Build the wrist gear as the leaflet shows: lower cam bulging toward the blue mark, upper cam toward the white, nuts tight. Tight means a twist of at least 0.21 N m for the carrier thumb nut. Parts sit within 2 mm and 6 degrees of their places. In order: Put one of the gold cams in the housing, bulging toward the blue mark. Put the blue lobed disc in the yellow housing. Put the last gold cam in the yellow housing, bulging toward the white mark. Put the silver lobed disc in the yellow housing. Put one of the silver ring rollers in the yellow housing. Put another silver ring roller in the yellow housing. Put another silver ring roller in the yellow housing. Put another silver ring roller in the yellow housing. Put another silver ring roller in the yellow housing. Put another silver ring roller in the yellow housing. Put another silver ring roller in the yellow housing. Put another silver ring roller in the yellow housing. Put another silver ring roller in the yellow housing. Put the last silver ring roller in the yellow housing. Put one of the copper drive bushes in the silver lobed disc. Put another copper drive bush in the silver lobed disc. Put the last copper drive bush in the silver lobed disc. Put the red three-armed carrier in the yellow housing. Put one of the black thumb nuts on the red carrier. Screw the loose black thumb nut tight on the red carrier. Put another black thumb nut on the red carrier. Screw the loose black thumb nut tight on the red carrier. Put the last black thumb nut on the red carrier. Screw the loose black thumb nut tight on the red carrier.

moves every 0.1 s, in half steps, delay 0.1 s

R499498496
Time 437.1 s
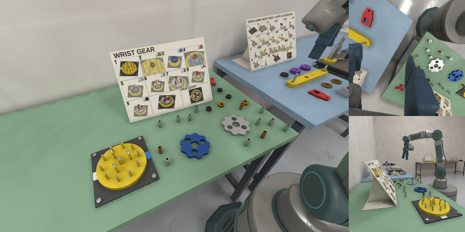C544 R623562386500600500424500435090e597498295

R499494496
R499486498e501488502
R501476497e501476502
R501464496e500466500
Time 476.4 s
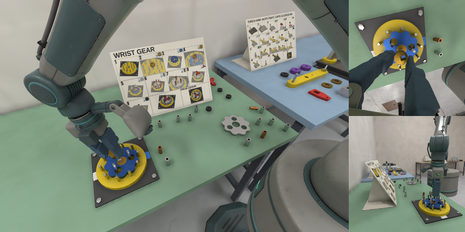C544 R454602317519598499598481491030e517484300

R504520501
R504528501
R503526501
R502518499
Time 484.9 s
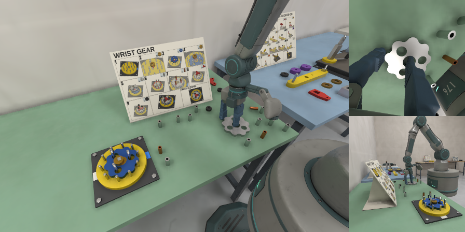C544 R560623364511598486561482422050e566471342

R494466496500498500500
R477446488500492500500
R451430478500488500500
R424432467500484500500
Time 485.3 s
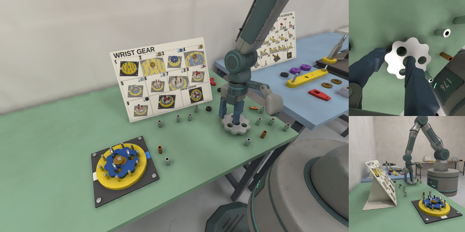C544 R558617363511598486563482424050e567467337

R403442460500478500500
R391454455500472500500
R386460452500470500500
R385466451499470503500
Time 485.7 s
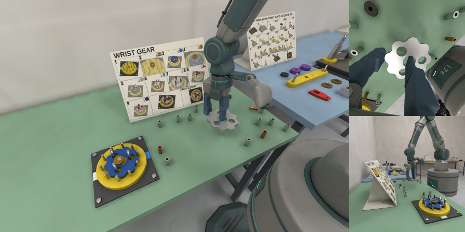C544 R538605355514598489574482435050e560461323

R384472451499468503500
R384476451499466503500
R382480452499466503500
R382482452499466503500
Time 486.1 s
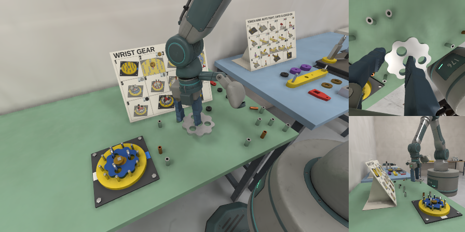C544 R513600345516598492588482455050e550462314

R382484452498464501500
R384488451500466500500
R384490451501468502500
R384492451499470503500
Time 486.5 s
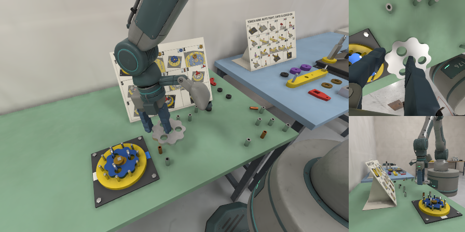C544 R487597334519598497596481479050e537468308

R384496451499472503500
R389502456499474503500
R399506459499480503500
R420512467501486502500
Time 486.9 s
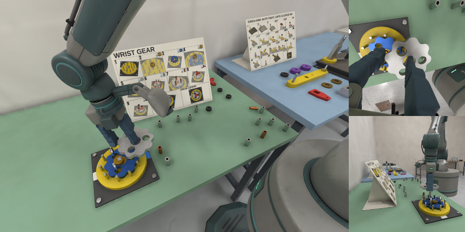C544 R462597324519598500598481501050e523478302

R444518476501490502500
R469514487499494503500
R489502497
R500494500
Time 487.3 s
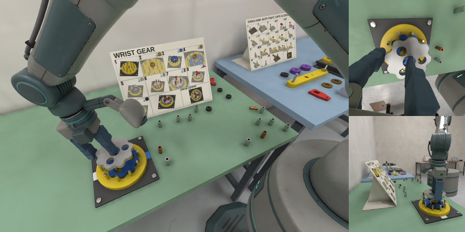C544 R448602318519598501598481509050e515487299

hold
R502494499
hold
hold
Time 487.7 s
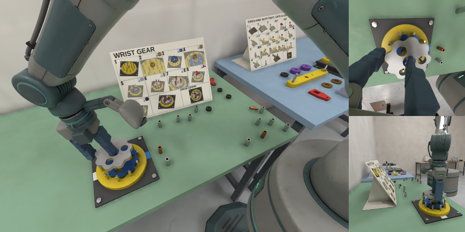C544 R448602318518598501598482509050e514487299

R505492503
hold
hold
hold
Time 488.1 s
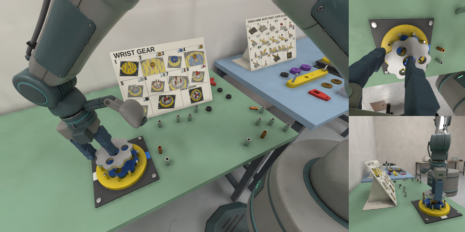C544 R448602319518598501598482509050e515487300

R502498499
R502504499499498498500
R502512499
R504518499
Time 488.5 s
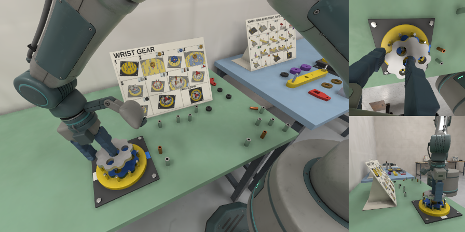C544 R448603319519598501598481510050e514488300

R504520499
R504520501
R503514501
R502510499
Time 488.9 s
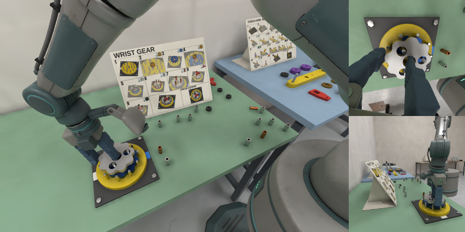C544 R448609319519598501598481510050e512490300

R502502499
R504498499
hold
hold
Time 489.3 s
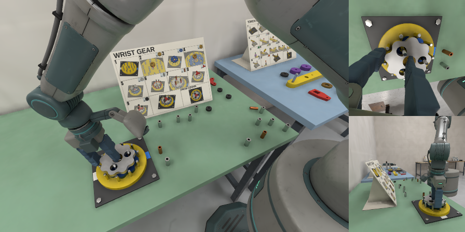C544 R448611319519598501598481510050e511492300

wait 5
R504496499500500500514
hold
hold
hold
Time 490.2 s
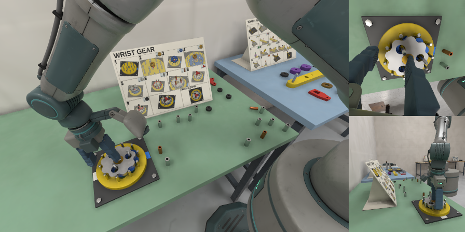C544 R448611319518598501598481510064e511491300

hold
R506498500
R509498501
R509496501
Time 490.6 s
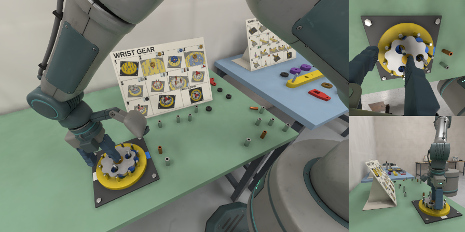C544 R449611319519598501598481510064e511491300

hold
hold
R504498499
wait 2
R504484501501500502466
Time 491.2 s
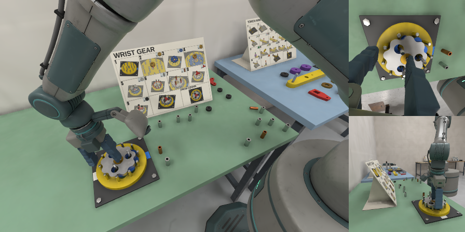C544 R449611319519598501598481510064e512491300

R506468500
R523450501501500502500
R547440502499500504500
R583450503499500511500
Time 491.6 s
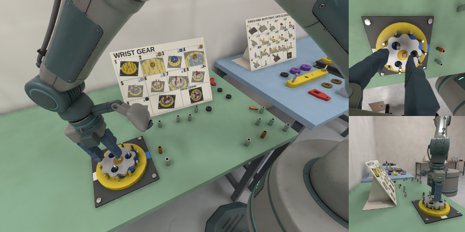C544 R452604319517599501598483510031e515486300

R611470504500500513500
R623494505498500513500
R621514505498500513500
R609534505499500511500
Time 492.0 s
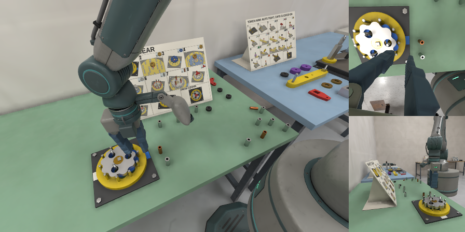C544 R476600320506600501599494510030e533469299

R589546503499502509500
R558548503500502506500
R532542500
R515524500500500500500
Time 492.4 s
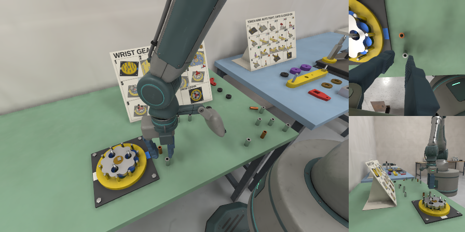C544 R492610320499600500600501509030e539465302

hold
hold
hold
R502524499
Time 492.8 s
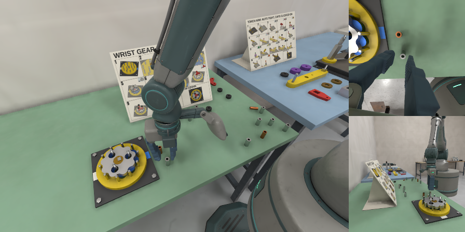C544 R493612320500600500600500509030e538466303

R501546502
R498540501500498500500
R496520501
R499506498
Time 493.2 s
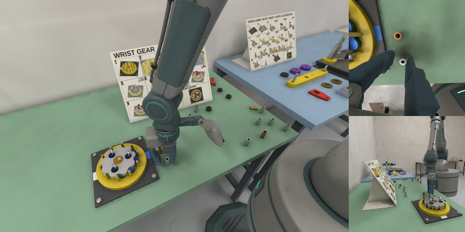C544 R492620320500600500600500510030e532470305

R502500499
hold
hold
R502498499500500500479
hold
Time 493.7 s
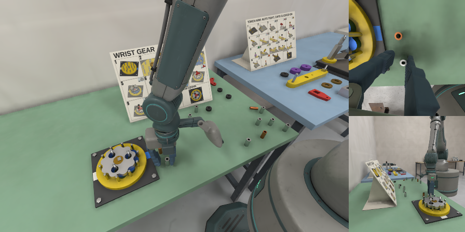C544 R492620320500600500600500510030e531471305

hold
hold
hold
R502498499500500500494
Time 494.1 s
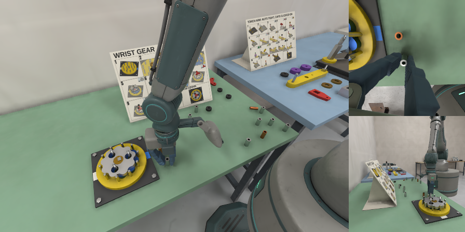C544 R492620320500600500600500510014e531471305

R502486499
R500466500
R493442498501496502500
R481422493500492500500
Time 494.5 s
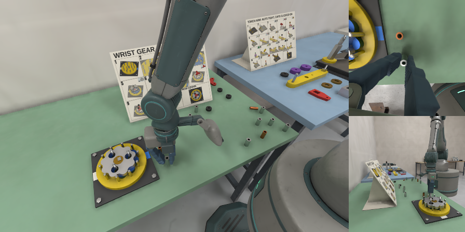C544 R491617320500600500600500510014e533469304

R460414486499490498500
R434416479500488500500
R414428473500484500500
R400446469500484500500
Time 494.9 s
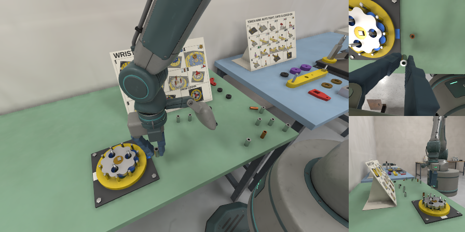C544 R482600318500600501599500517014e540463298

R390470466500484500500
R388492464498484501500
R399514465498486501500
R417538472499488503500
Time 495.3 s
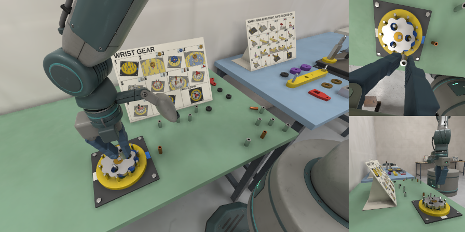C544 R459593311502600501596498529014e531470295

R443550480501490504500
R470550491501494504500
R491536497
R500516500
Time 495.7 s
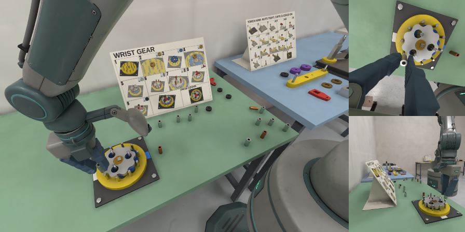C544 R445603306502600501593498536014e519480293

hold
hold
hold
R502502499500498500500
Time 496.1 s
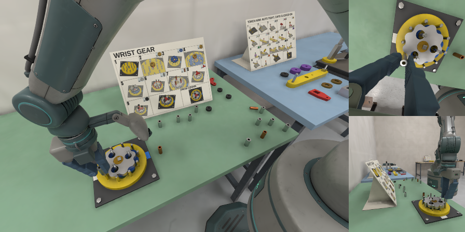C544 R445605306501600501593499536014e518481293

R503506501
R503508501
R502506499
R502506499
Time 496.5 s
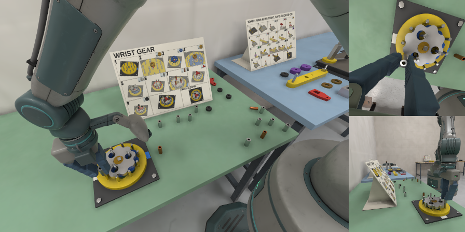C544 R445607306501600501593499537014e517482294

R502504499
R502508499
R502508499
R502510499
